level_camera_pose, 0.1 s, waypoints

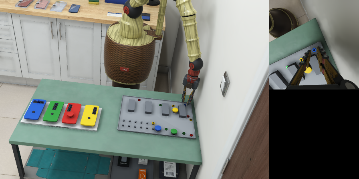R 439 1169 1407, 0 100 0, 89 0 -46, 24. Base. Camera 1220, 6 62 78, 100 -9 0
R610792602500600500589500454024 B500500500

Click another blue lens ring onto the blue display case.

R610796602 B501499500
